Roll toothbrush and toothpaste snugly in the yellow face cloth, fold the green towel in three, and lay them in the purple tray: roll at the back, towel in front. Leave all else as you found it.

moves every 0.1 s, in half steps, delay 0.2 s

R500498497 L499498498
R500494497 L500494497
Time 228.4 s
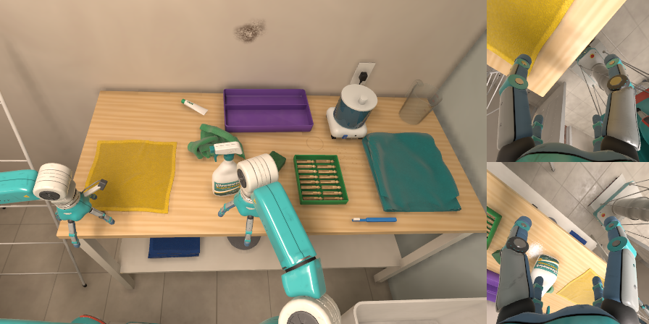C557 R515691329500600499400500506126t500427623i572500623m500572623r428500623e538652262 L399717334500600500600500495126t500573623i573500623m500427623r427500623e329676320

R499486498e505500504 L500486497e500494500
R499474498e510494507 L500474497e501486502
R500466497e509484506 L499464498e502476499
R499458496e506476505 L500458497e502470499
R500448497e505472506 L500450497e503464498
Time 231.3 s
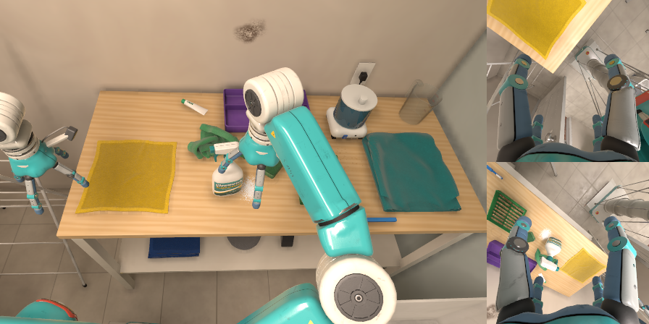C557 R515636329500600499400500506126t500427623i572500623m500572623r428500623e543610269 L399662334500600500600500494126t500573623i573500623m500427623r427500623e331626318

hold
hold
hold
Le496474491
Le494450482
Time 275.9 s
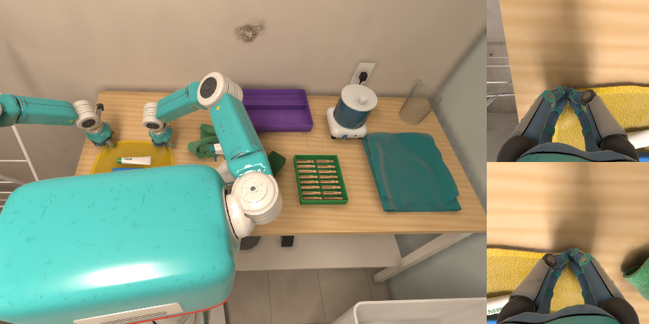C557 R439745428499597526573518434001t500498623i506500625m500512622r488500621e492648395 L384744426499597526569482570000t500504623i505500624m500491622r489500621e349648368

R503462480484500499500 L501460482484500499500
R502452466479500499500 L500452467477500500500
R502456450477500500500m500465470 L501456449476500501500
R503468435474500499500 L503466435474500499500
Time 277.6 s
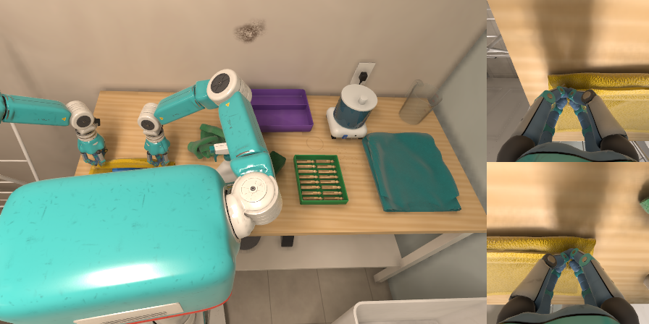C557 R439740402501599490573493432001t500498623i506500625m500512623r488500621e498647397 L385739400500599490569508572000t500504623i505500624m500491622r489500621e343643365

R501502494t500493497i500500492m500498495r501500497 L500502493497500500500t500507497i502500494m500500496r500500497
R501506492497500500500t500475500i521500498m500516500r484500502 L500504490t500521500i522500499m500482501r483500502
R501506489494500499500t500476500i524500499m500519501r480500503 L501506489494500499500t500524502i526500501m500478502r480500503
R501506484494500499500t500479501i523500501m500519502r479500503 L502508486494500499500t500520502m500478502r480500503
R501506484496500501500t500491500i511500500m500509501 L502506486494500499500t500508500i510500501m500490501r491500501
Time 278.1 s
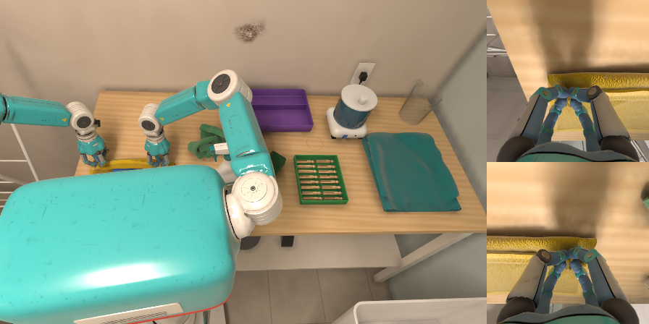C557 R440741401500599489573492432005t500494621i508500623m500513621r488500620e499648397 L385740399500599488569508572005t500508621i507500621m500489621r487500620e343643365

R500504480497500500500t500497501i503500501m500502501r492500501 L501502482t500502500m500498500r498500500
R500500480m500499500 L501498479r502500500
R500492480t500506499i492500498m500491498r507500499e494488499 L501492482
R501482482500500500500t500514495i480500493m500480493r521500494e498482501 L499482483m500501500
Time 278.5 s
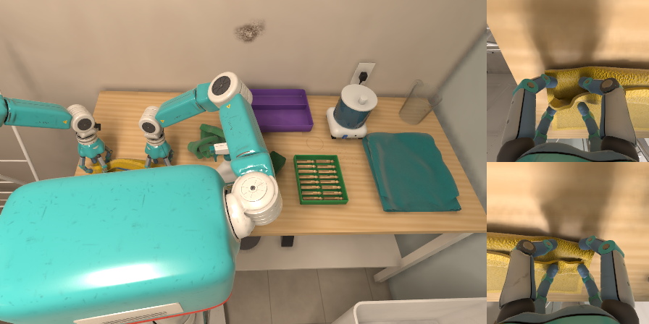C557 R440743398500599485572489432048t500470623i531500623m500531623r468500623e499649397 L385742396500599484569511572048t500530623i530500623m500469623r469500623e343645365

R502466483t500515494i479500491m500479492r523500492e504472499 L499464483e493488498
R503454478t500494502i507500502m500507502r495500502e507464500 L497452477e486464488
R509458453497500500500t500488504e509460498 L494458452497500500500
R514470423e509466498 L490468424
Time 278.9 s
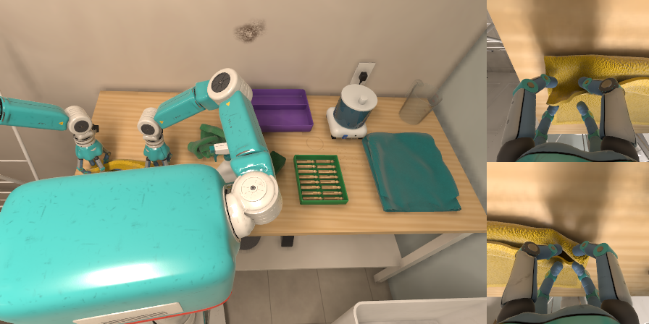C557 R440739394501599485573489432019t500482619i515500618m500515618r484500619e499645397 L385738393500599484569511572047t500530623i530500623m500470623r470500623e341642364

R520478404494500499500e503472498 L487478401496498501500
R521484393494500499500t500499500r498500500e494472495 L486484393494498499500
R524490391494500499500e488478494 L485488388493500500500
R521490396494498499500e482482493 L486488393493500500500
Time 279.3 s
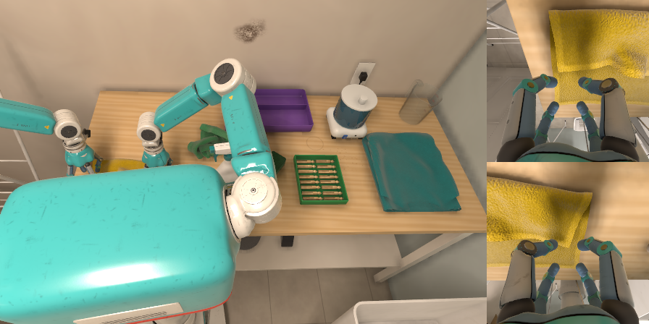C557 R443732380501598482573487432044t500470623i529500623m500528623r471500623e500637396 L383732378500598483569512572046t500530623i530500623m500470623r470500623e335633358

R516492419494500499500e480488493 L490490417494500499500
R511494446496500501500 L493492445
R507494472 L497496472
L500498490
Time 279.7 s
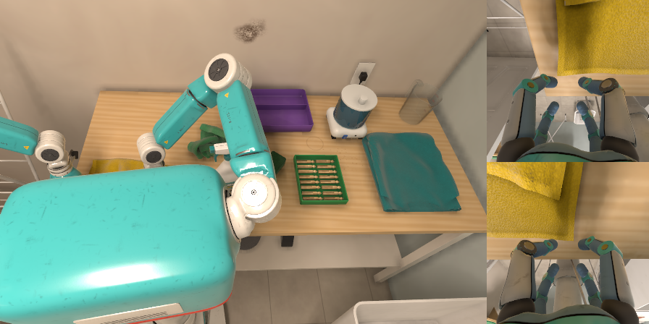C557 R447731360501598479573485433045t500470623i529500623m500529623r471500623e497633395 L380730358501598479568515571046t500530623i530500623m500470623r470500623e328629352

hold
hold
hold
hold
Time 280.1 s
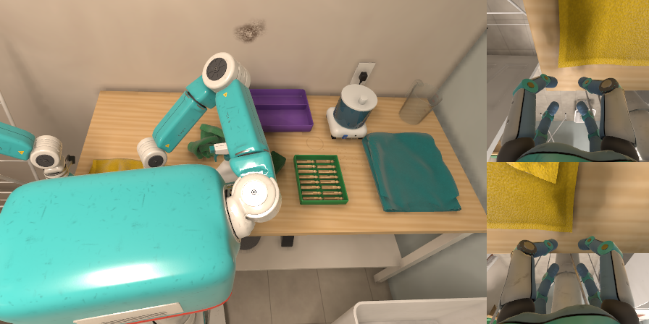C557 R448730355501597478573484433045t500470623i529500623m500529623r471500623e496632395 L380729353501598478568516571046t500530623i530500623m500470623r470500623e327629351

L500498500
hold
hold
R492510499 L504510499497500500500
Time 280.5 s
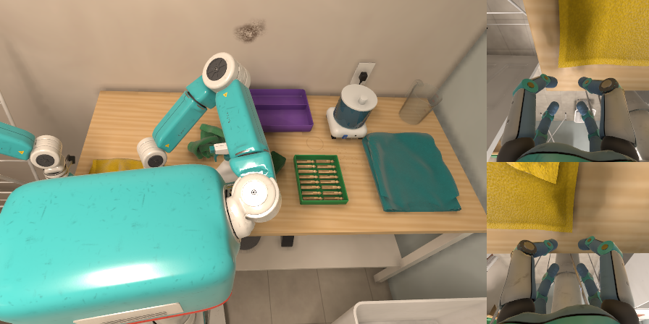C557 R448730355501597478573484433045t500470623i529500623m500529623r471500623e496632395 L380730353501598478568516571046t500530623i530500623m500470623r470500623e327629351

R483524498497502500500 L510524503
R475540497 L514540505497502500500
R470550498496502501500 L515550503496504501500
R478548497496502501500 L511548501
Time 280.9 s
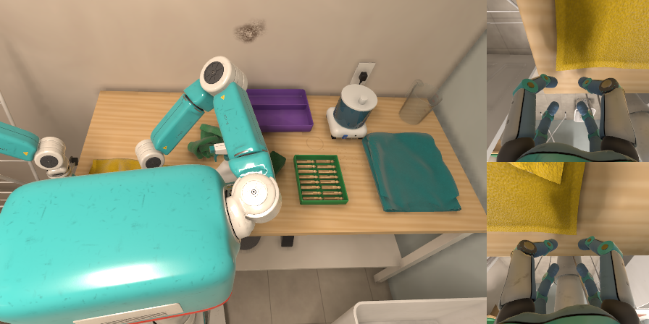C557 R445734355501597476572483433045t500470623i529500623m500529623r471500623e495635395 L381733353501597476569517571046t500530623i530500623m500470623r470500623e328631353

R489542499 L506542501
R496528498 L502528499
R499516498 L500516497
R499508498 L502506499
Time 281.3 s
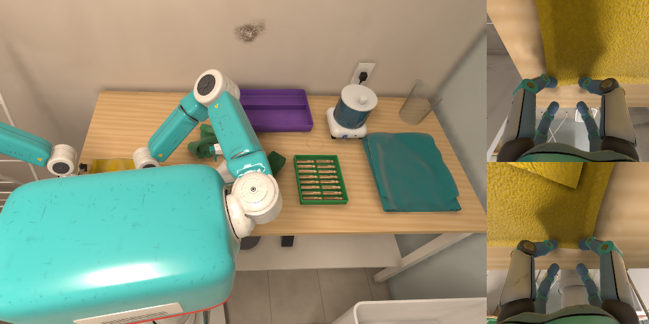C557 R441744355500597474572482433045t500470623i529500623m500529623r471500623e490645394 L383744354500597474570519569046t500530623i530500623m500470623r470500623e332640358

hold
Rt500498501i502500501 L499504498
hold
Rt500502501i498500501m500496500r504500500 Lt500497501i497500501m500504500r505500500
Rt500503501i497500501r505500500 L499502498497500500500m500505500
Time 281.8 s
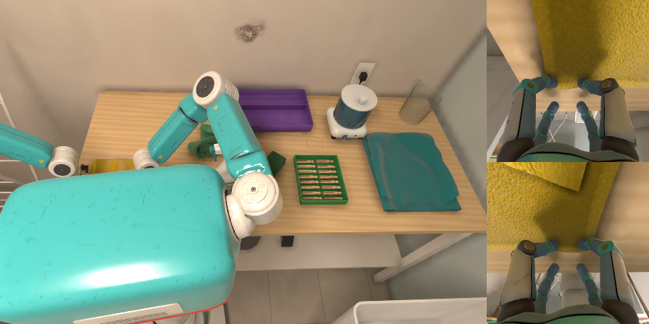C557 R441745355500597475572483432044t500472622i528500622m500529623r471500623e490646394 L383745354500597475570518569045t500528623i529500623m500470623r470500623e333642358

R500504500t500503501m500495500 L499504498t500496501i496500501m500505500r505500500
Rt500504501i497500501m500495500r505500500 L499504498t500495500i496500500m500505500r506500500
R502504499t500504500i497500501m500495500r505500500 L499504498t500495500i496500500m500505500r505500500
R502504499t500505500i497500501m500495500r505500500 L499504498t500495500i496500500m500505500r506500500
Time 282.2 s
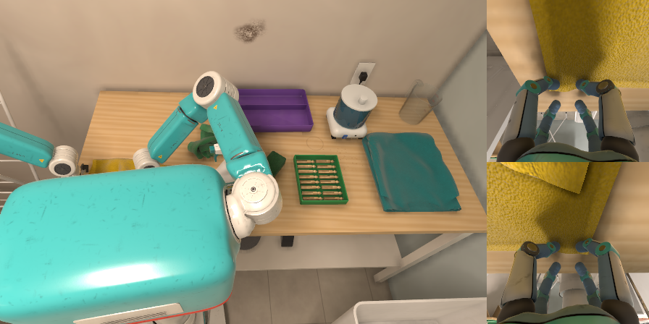C557 R441745355500597475572483432036t500476623i524500622m500525623r475500623e490646394 L383745355501597475570518569036t500524623i525500623m500475623r475500623e333642358

R502504499t500505500i496500500m500495500r505500500 L500504500t500495500i496500501m500505500r506500500
R500504500i496500500m500495500r505500500 L500504500t500495500i496500501m500505500r506500500
R500504500t500505500i496500501m500495500r505500500 L500504500t500495500i496500501m500505500r506500500
R501506502t500505500i497500501m500495500r505500500 L499504498t500495500i496500500m500505500r506500499
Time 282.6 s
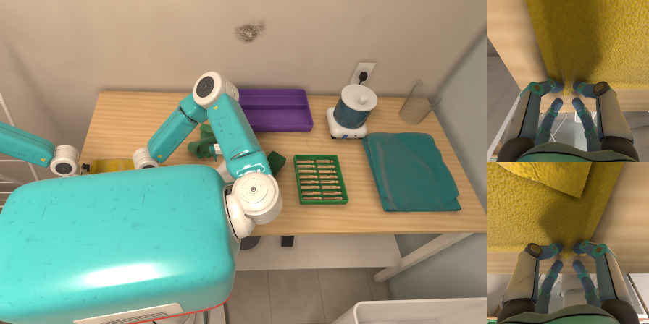C557 R440746356499597475572483433026t500480623i520500622m500519623r481500623e490647394 L384745355501597475570518569025t500519623i519500623m500480623r482500624e333642359

R501506502t500505500i496500501m500495500r505500500 L499504498t500495500i495500500m500505500r506500499
R503504500t500499500i496500500m500495500r505500500 L500506500t500501500i495500500m500506500r506500500
R503504500i496500500m500495500r505500500 Lt500501500m500506500r505500500
R501506502i496500500m500495500r506500500 L498506501i499500500m500506500r505500500
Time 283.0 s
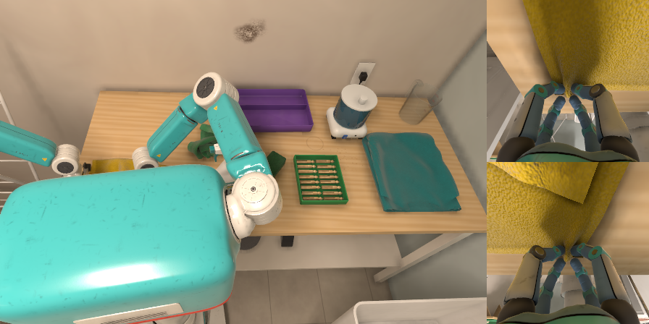C557 R439746357499597475572483433017t500484623i515500623m500514623r485500623e490647394 L385745356501597475570517569017t500515624i515500623m500485623r488500623e334642359

R500506503i496500501m500494500r506500500 L500506503m500506499r506500499
R501504504i496500500m500494499r506500499 Lm500507499r507500500
Ri496500500m500493499r507500499 L500506503m500507500r508500501
Ri501500500m500491501r509500501 Lm500508501r509500500
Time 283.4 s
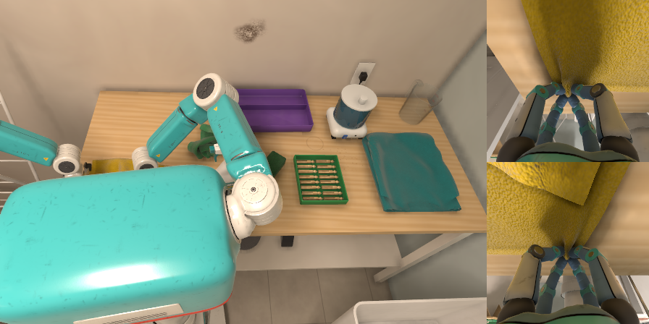C557 R439746357500597474572482433011t500485622i510500623m500509624r490500624e490648394 L385745356501597474570518569010t500515623i513500623m500491624r492500624e334643359

Ri501500500r510500500 Lm500509500
R501502502t500499501i498500500m500490498r511500498 L498504501t500495498i492500496m500514492r513500492
R501500502t500509496i484500491m500480484r522500485 L498500501t500485492i477500486m500528477r529500479
R501494504t500519489i471500479m500466470r536500470 L497494502t500476485i466500474m500538461r541500464
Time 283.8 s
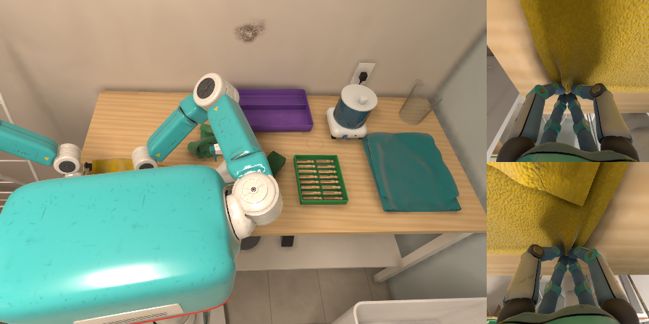C557 R439746357500597474572482433009t500484622i510500623m500506628r494500628e490648394 L385745357500597474570518569009t500515623i514500623m500493628r495500627e335643360

R501488504t500525483i465500468m500458458r544500457 L498488501t500477483i467500472m500540458r542500460e503488500
Rt500523484i467500470m500459461r544500459 L500488500m500540461r543500461
Rm500460462 Lt500479484m500540462
hold
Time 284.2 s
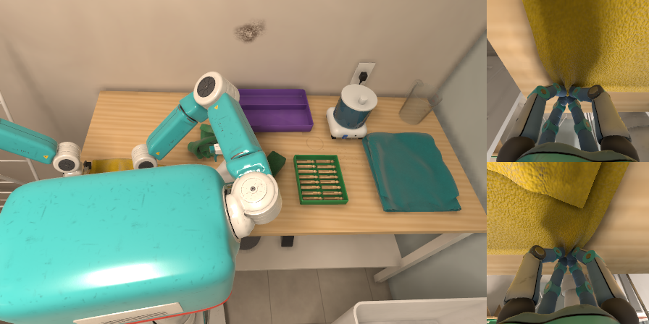C557 R439745358500597474572482433003t500487621i506500622m500504625r495500627e490647394 L385744357501597474570518569002t500510621i510500621m500494625r497500626e335642360

Lt500480485
R500494500 L500494500
R502480506502500499500 L500478507503500500500
R502460516504500499500 L501458517504500499500
R500432533506500501500 L500432533506500501500
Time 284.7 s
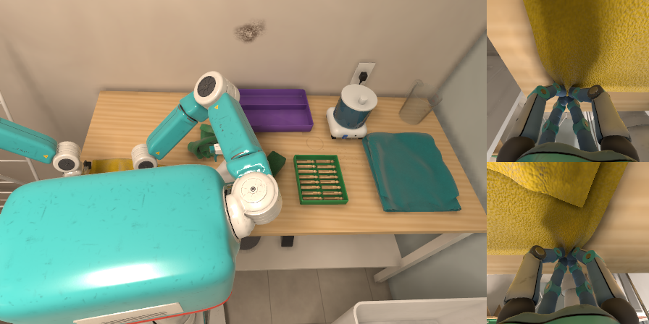C557 R439744358500597474572482433003t500487621i506500622m500504625r495500627e490647394 L385744357500596474570519569001t500509620i510500621m500494625r497500626e335641360

R500416546507500500500 L498416547507500502500
R501426547507500500500 L499428548506500501500
R500446543 L500446543504500499500
R500458540503500500500 L500458540504500499500
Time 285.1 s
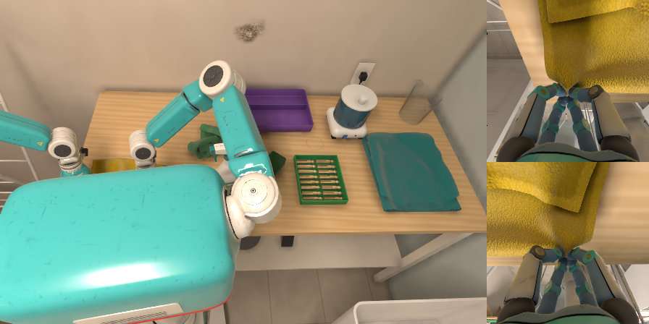C557 R439732365500598478572484432003t500487621i506500622m500504625r495500627e495637395 L385731365500598478570516570001t500509620i510500621m500494625r497500626e333632357

R499460541504500499500 L499460541506500501500
R498466544504500499500 L500466546e508482501
R499472548506500501500 L499472548504500499500e515488506
R502476552506500501500 L499476551506500501500e513494507
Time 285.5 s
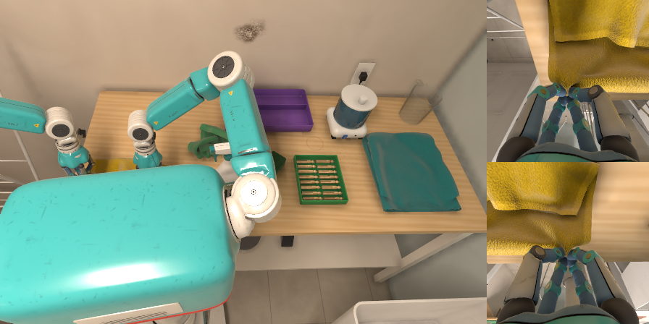C557 R439722375500598481572487432003t500487621i506500622m500504625r495500627e500631395 L385721374500598481570513571001t500509620i510500621m500494625r498500626e333627355

R500478556506500501500 L500478556506500501500
R498484577507500500500 L500486576507500500500
R499496597507500500500 L499500597508500501500
R499520604507500500500 L500520606508500501500
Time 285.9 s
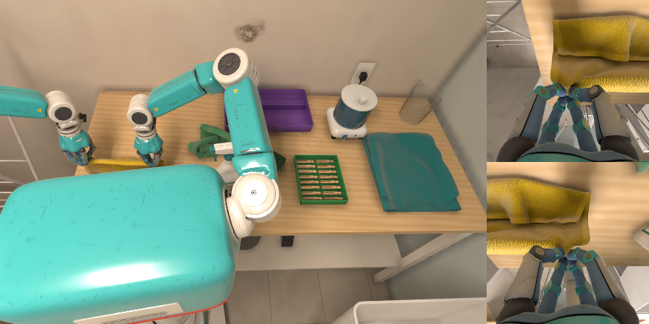C557 R439717386500599485572489431003t500487621i506500622m500504625r495500627e503629395 L385716386500599484570511571001t500509620i510500622m500494625r498500626e335625356

R500542598508500501500 L500542598508500501500
R500560578508500501500 L498562577507500500500
R500572556507500500500 L499572554507500500500
R500576530 L500574530
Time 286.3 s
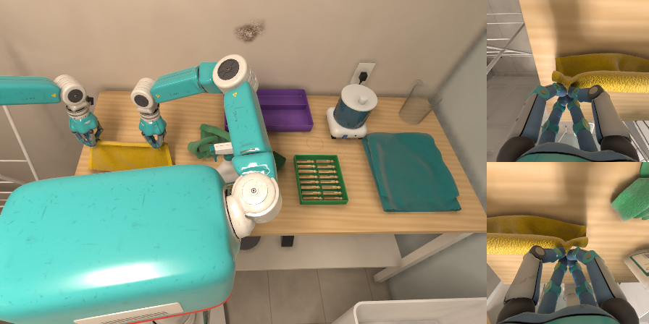C557 R439719406500599489572492431003t500487621i506500622m500504625r495500627e502636396 L384718405500599489569508571001t500509620i510500622m500494625r498500626e343633363

R500570513 L500572513
R500554503503500500500 L500556503503500500500
R499536498 L499536498
R500514497 L499514498
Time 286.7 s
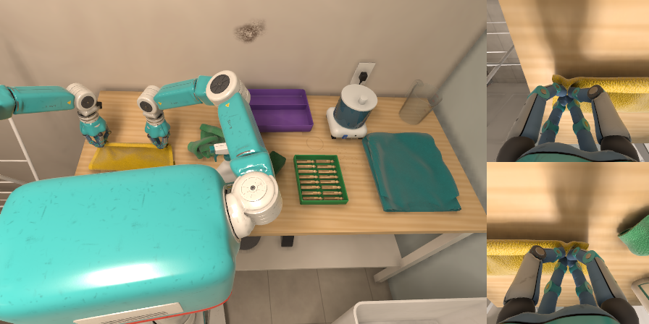C557 R439737417501600492572494431003t500487621i506500622m500504625r495500627e497649396 L384736416500600492569506572001t500509620i510500622m500494625r498500626e349647368

hold
R502498499
L500498497
hold
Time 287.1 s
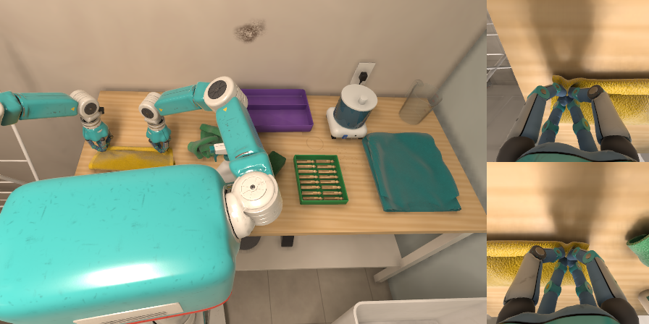C557 R438742417501600493572495431003t500487621i506500622m500504625r495500627e496652396 L384741416500600493570505572001t500509620i510500622m500494625r498500626e350650368

hold
L500496497
Le504494502
Re497496500
hold
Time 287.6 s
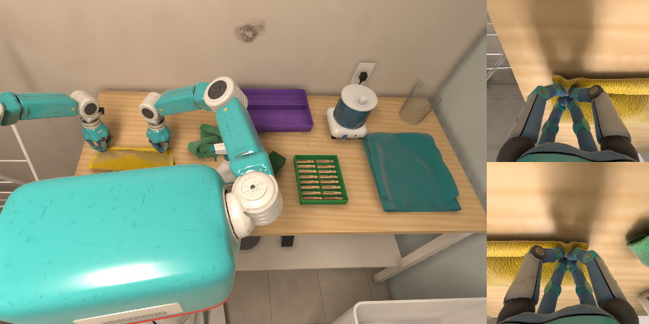C557 R439742417501600493572495430003t500487621i506500622m500504625r495500627e496653396 L384741416500600493569505572001t500509620i510500622m500494625r498500626e350650368

hold
R500498500504500502500t500521485i468500471m500461463r542500461 L499498498504500499500t500481486i468500473m500540463r542500462
R501500502508500501500t500511492i480500483m500474478r528500476 L498500501510500500500t500491493i479500485m500527478r528500478
R501504504516500501500t500491500i509500498m500501494r502500492 L499504506517500502500t500513501i506500498m500499494r503500493
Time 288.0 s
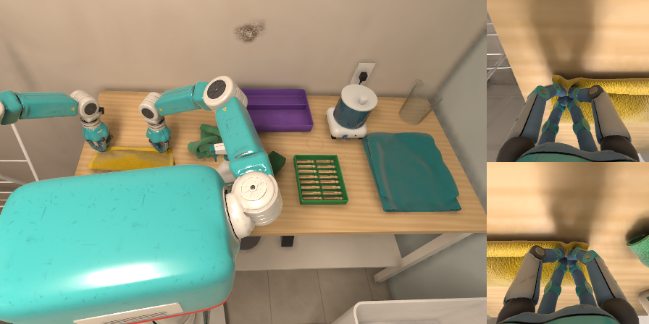C557 R438742417500600494572495430003t500487621i506500622m500504625r495500627e496652396 L384741416500600493570505572001t500509620i510500622m500494625r498500626e350649368

R499506506523500500500t500476502i531500502m500532499r472500498 L500508507521500501500t500528503i526500502m500470498r474500498
R500506507523500500500t500473503i535500503m500534499r464500497 L500508507523500500500t500531503i530500502m500468499r462500497
R499506508520500500500i527500502r469500499 L500504507520500500500t500520501i525500501m500473500r463500498
R499502511514500499500t500493500i512500500r484500499 L500502510514500499500t500507500i511500500r479500499
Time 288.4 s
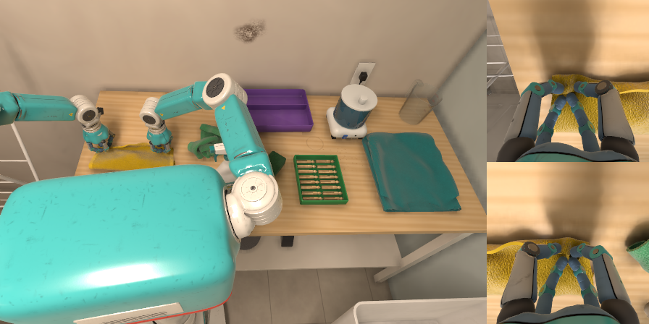C557 R439743418500600504572503430019t500478622i514500621m500510623r490500623e496650396 L384743417500600504570497572020t500521622i517500621m500488623r494500623e349647368

R501500514508500501500 L501500514507500500500i503500500r492500500
R502494516t500501500m500504500 L501494514503500500500
R503484513 L500484513
R502466506 L500466507
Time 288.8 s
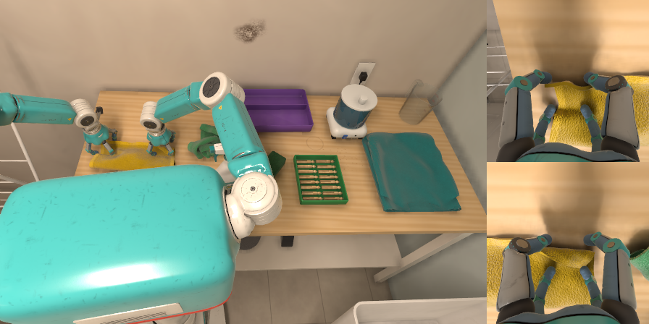C557 R438745422499599516572511431065t500460623i539500623m500538623r461500623e494648396 L384744421500599515570489571065t500540623i540500623m500461623r461500623e348647367

R501452494 L499450496
R504446469497500500500m500499500 L498446468497500500500
R508448441493500498500 L497448440493500500500
R511454419492500499500e512444496 L494454416490500500500
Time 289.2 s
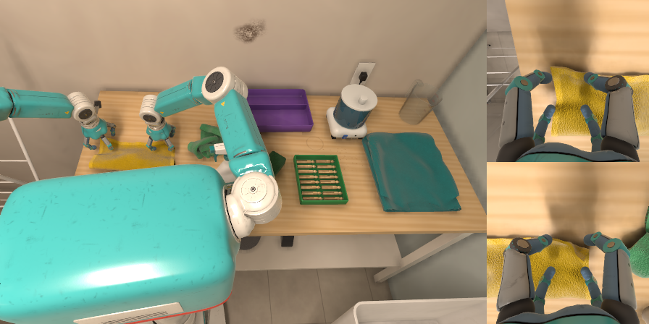C557 R439737422499599515572511431066t500461623i539500623m500540623r461500623e495644396 L384737421500599515570489571066t500540623i540500623m500461623r460500623e347643367

R512460410490500500500 L494458406490498500500
R511470426492500499500 L494468424493498500500e476458475
R508480448494498499500 L497480450494500499500e484472482
R503488475 L501488474
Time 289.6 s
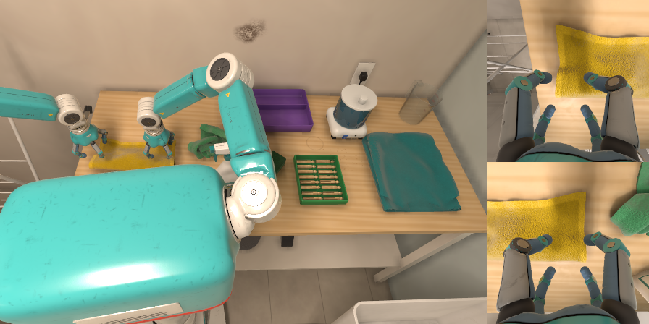C557 R441728405500600509572507431065t500461623i539500623m500539623r461500623e499633395 L383727404500600509569494572066t500540623i540500623m500461623r460500623e340632361

R501494492 L500494490
hold
hold
hold
Re488488494
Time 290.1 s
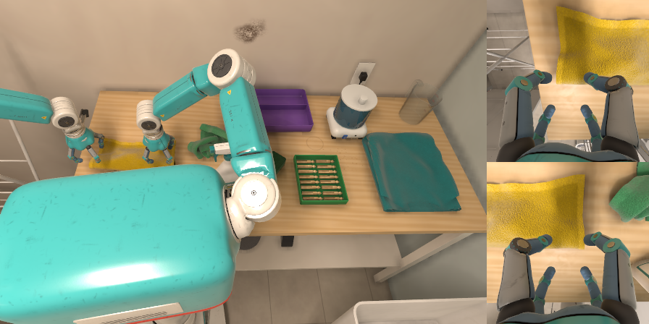C557 R442727401500600508572505431065t500461623i539500623m500539623r461500623e499629395 L382726399500600507569495572066t500540623i540500623m500461623r460500623e338628359

R499498498e476476488
Re477474487
hold
hold
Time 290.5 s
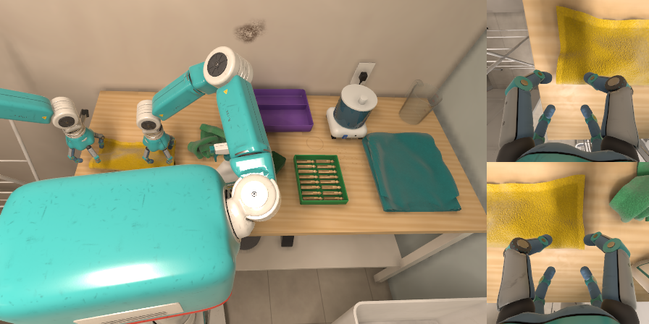C557 R441727401500600507572505431065t500461623i539500623m500539623r461500623e497627393 L382726399500600507569495572066t500540623i540500623m500461623r460500623e338628359

hold
R503508500497502500500 L501510502498500501500
R505522504494502499500 L502524503496500501500
R506538508493500500500 L503540508492500499500
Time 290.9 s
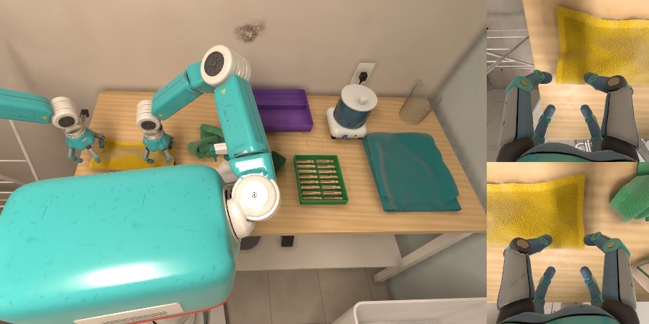C557 R441727401500600507572505431065t500461623i539500623m500539623r461500623e496625393 L382726399500600507569495572066t500540623i540500623m500461623r460500623e338628359

R507550510490500500500 L506548511490502500500
R506550505493502500500 L503550508
R503542500496502501500 L502542503497500500500
R500536497 L502536499
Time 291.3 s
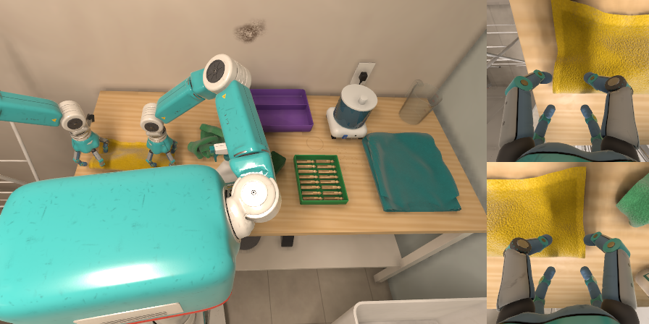C557 R443735402500600502572501431065t500461623i539500623m500539623r461500623e497633395 L383734401500600501569499572066t500540623i540500623m500461623r460500623e341635362

R502530499 L500530497
R502522499 L500522497
R500514500 L500512497
L499506498
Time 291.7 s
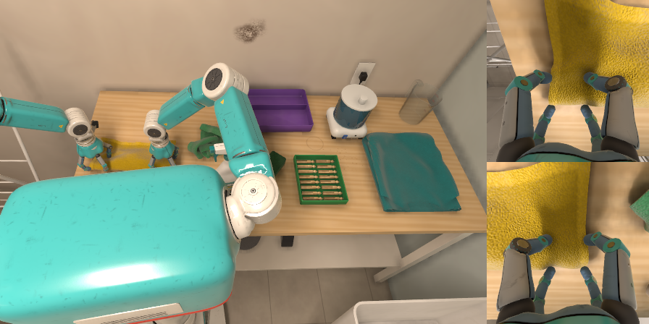C557 R443744403500600499571500430065t500461623i539500623m500539623r461500623e496640396 L383744401500600500569500572066t500540623i540500623m500461623r460500623e343642364

R500500497 L499502498
hold
Rm500501500 Lt500500501
Rt500504500i496500500m500496500r504500500 Lt500496500i496500500m500504500r504500500
R499500498t500505500i495500500m500495500r505500500 L500502497t500495500i495500500m500505500r505500500
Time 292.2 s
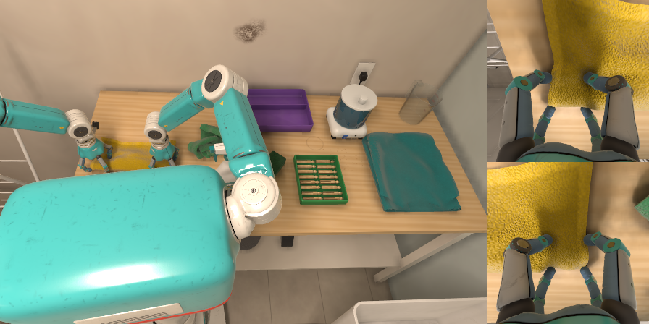C557 R443745402500600500571500430064t500461623i539500623m500539623r461500623e495642396 L383745401500600501570499572065t500539623i540500623m500461623r460500623e343643365

R497502500t500505500i495500500m500495500 L503504498i495500500r505500500
R499502498t500505500i495500500m500495500r505500500 Lt500495500i495500500m500505500r505500500
Rt500505500i495500500m500495500r505500500 Li495500500m500505500r505500500
R500502497t500505500i495500500m500495500r505500500 Lt500496500i495500500m500505500r505500500
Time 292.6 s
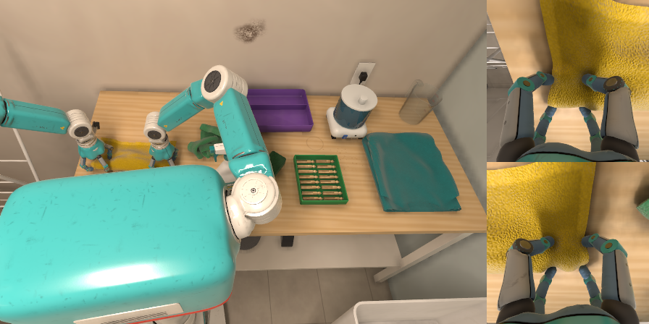C557 R442746403500600500571500430057t500465623i535500623m500535623r464500623e495642396 L384745402501600501569499572058t500536623i535500623m500465623r464500623e343643365

R499502498t500506500i495500500m500495500r505500500 Lt500495500i495500500m500505500r506500500
Rt500506500i495500500m500495500r505500500 L499504496i495500500m500505500r506500500
Rt500506500i495500500m500495500r505500500 Lt500501500i495500500m500505500r506500500
Rt500507500i495500500m500495500r506500500 L499504496t500501500i495500500m500505500r506500500
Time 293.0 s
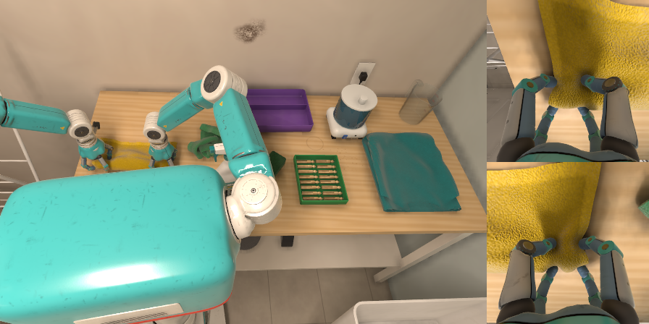C557 R442746403499600500571500430048t500469624i530500623m500530623r468500623e495642396 L384745402501600501569499572050t500534623i530500623m500471623r469500624e343644365

Rt500502499i494500500m500495500r506500500 Li495500500m500505500r506500499
R502502499i494500500m500494500r506500500 Li495500500m500505500r506500499
Ri494500500m500494500r507500499 Li495500500m500505500r506500499
Ri494500499m500494499r507500499 Li495500500m500505500r505500500
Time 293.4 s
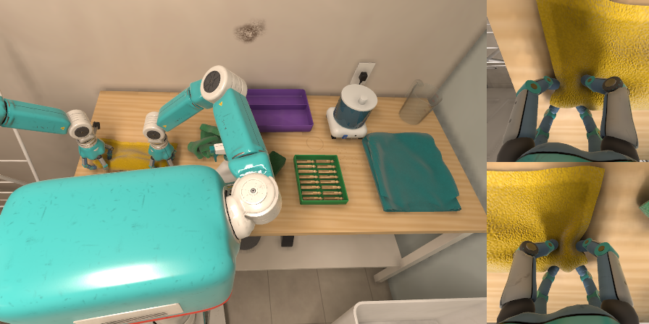C557 R442746403499600500571501430041t500471624i524500624m500525623r472500624e495642396 L384745402501600501569499572045t500535623i525500623m500476623r475500623e343644365

Ri493500499m500494499r507500499 Li494500500m500505500r505500500
Rm500494499r507500499 L500502497i494500500m500506500r505500500
Ri494500500m500494500r507500499 Li494500500m500506500r506500500
Ri494500500m500494500r507500499 Li493500499m500506499r506500499
